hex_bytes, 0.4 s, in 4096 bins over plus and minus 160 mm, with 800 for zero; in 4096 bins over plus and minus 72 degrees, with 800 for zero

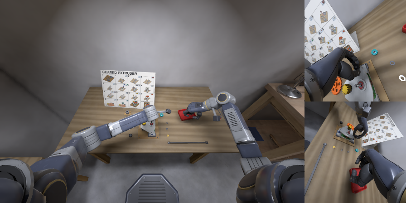R 249 606 370, -1 100 0, -94 -1 33, 11, tips 17 28 106, 17 66 108, 7 44 74, -10 40 66, -22 39 60. L -3 663 415, 1 100 -1, 11 -1 -99, 17, tips 15 -29 124, 24 -60 125, 7 -63 125, -10 -41 57, -22 -41 51. Base. Head 0 50. Camera 733, 0 77 64, 100 0 0

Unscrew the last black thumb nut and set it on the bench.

7FE7FC801800800800E208008008008008008008008008008008008008008008008008118058088012CCF9180080080080080D7FB8008008007FF7E87F67FA7F17F2800800800800800
